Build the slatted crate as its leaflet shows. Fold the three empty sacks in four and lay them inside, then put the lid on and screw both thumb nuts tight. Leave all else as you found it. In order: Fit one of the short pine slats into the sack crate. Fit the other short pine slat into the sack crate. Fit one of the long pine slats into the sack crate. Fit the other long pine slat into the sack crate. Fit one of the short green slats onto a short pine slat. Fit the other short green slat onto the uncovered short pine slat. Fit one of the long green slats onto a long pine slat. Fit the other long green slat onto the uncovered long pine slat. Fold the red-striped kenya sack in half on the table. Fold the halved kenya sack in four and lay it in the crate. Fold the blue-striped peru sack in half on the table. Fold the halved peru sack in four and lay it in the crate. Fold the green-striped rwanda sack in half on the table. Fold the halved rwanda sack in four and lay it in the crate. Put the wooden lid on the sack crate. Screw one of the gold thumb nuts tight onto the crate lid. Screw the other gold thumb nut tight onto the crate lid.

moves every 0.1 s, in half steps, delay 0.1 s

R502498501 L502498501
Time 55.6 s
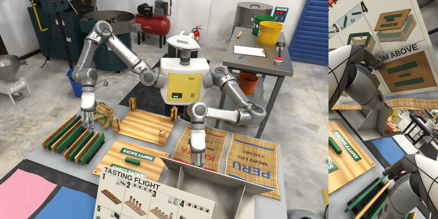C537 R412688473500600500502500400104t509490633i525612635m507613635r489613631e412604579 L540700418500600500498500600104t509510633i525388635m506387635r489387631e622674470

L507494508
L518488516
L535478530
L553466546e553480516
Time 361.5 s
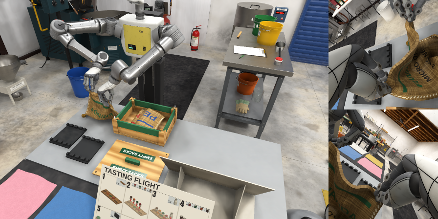C537 R392683540485588455472453416000t518544634i525550634m507555637r488551632e335611624 L425684507510599494599491511000t517458635i525444636m506447636r488448632e521595556

Rt507545472 Lt507454472
Rt507545472 Lt507454472
Rt507545472 L499514544t507453472
Rt507545472 Lt507453472
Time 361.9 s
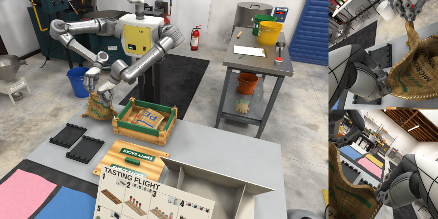C537 R392683540485588455472453416000t518544634i525550634m507555637r488551632e335611624 L425683507510599494599491511000t517458635i525444636m506447636r488448632e521595556

Rt507545472 Lt507453472
Rt507545472 Lt507453472
Rt507545472 Lt507453472
Rt507545472 L499514547t507453472
Rt507545472 Lt507453472
Rt507545472 Lt507454472e444556484
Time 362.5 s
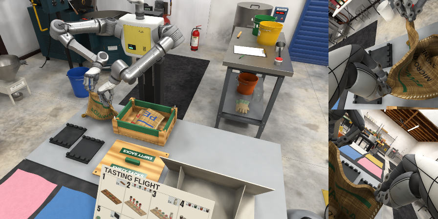C537 R392683540485588455472453416000t518544634i525550634m507555637r488551632e336611624 L426683506510599494599491511000t517458635i525444636m506447636r488448632e521596556

Rt507545472 L499518547505506496500t507454472e436542488
Rt507545472 L499518547t507453472e426530491
Rt507545472 L500518546t507453472e425528492
Rt507545472 L503518545508506496500t507453472e425530492
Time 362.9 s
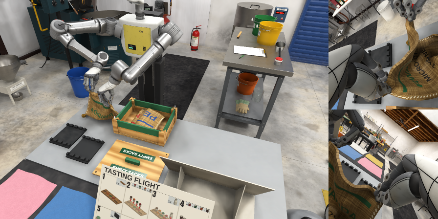C537 R392683540485588455472453416000t518544634i525550634m507555637r488551632e335611624 L426684507510599494599491511000t517458635i525444636m506447636r488448632e518591557

Rt507545472 L506520545508504496500t507453472e426534491
Rt507545472 Lt507453472e427538489
R505500504t507545472 L507518543507502498500t507453472
R503492502t507545472 L510510543506498499500t507453472
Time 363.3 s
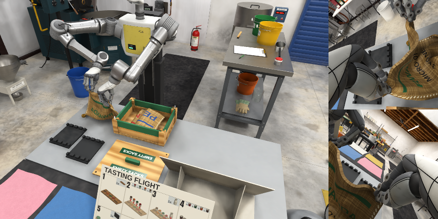C537 R392683540485588455472453416000t518544634i525550634m507555637r488551632e336611624 L425683507509599494599491511000t517458635i525444636m506447636r488448632e512583560

R503480502t507545472 L515496542506492502500t507453472
R503466502t507545472 L518482542505488504500t507454472
R502456504t507545472e508480496 L521470542505484506500t507454472e494534485
R502452504t507545472e507474498 L521464542504480508500t507454472
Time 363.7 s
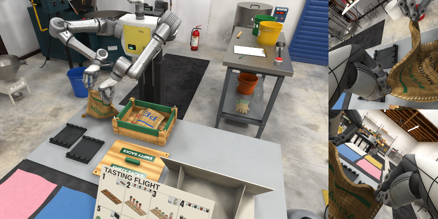C537 R392677539485588455472453416000t518544634i525550634m507555637r488551632e335608625 L427677507505600493598496520000t517458635i525444636m506447636r488448632e516579562

R502450504t507545472e506476499 L522464540504480508500t507454472
R502448501t507545472 L522462537504480508500t507454472
R502448501t507545472 L520460533503480510500t507454472
R500450503t507545472 L518458529503480510500t507454472
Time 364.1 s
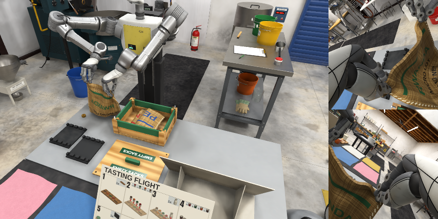C537 R391666539485588455472453416000t518545634i525550634m507555637r488551632e335600628 L431666509497600493593505536000t517457635i526444636m506447636r488448632e524571567

R500448503t507545472e510482497 L520458526501478508500t507454472
R500448503t507545472e511480496 L520454523500478510500t507454472
R502448504t507545472e509486495 L520452520497478510500t507454472
R502450501t507545472i492476486e512490491 L518452519497478510500t507454472
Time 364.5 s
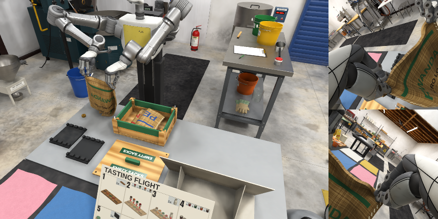C537 R391656539485588455472453416000t518545634i525550634m507555637r488551632e334591633 L433657511491599491586512549000t517457635i526444636m506448636r488448632e530562574

R503448500497500500500t507545472e513492490 L517450518495478509500t507454472
R500448500t507545472 L515448514493480509500t507454472
R500448500496502502500t507545472 L509444512490480510500t507454472e478514483
R503448500496502502500t507545472 L510446510490480510500t507454472e483520477
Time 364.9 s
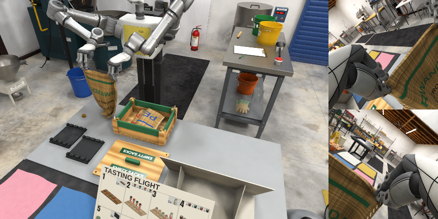C537 R390643538485587454472451417000t518545634i525550634m507555637r488551632e335585637 L436644514483597485575523562000t517457635i526444636m506448636r488448632e534554582

R503448500496500502500t507545472 L515450509488480509500t507454472e481518475
R503448500t507545472 L514448511488480509500t507454472e476516476
R501448498496500502500t507545472 L510446513488478509500t507454472e474518475
R501446498t507545472 L510446513488478509500t507454472e474518472
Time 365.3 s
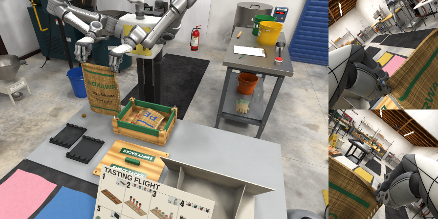C537 R390632537484586452473449418000t518545634i525550634m507556637r488551632e335579640 L438633515479594475563533570000t517457634i526444636m506448636r488448632e540551587

R501446498496500502500t507545472 L510448510488480509500t507454472e472518468
R501448496t507545472 L509448507488482509500t507454472e471520465
R502450491497502500500t507545472 L506446502489484507500t507454472e468522463
R501448488497502500500t507545472 L505448496491486505500t507454472e463522459
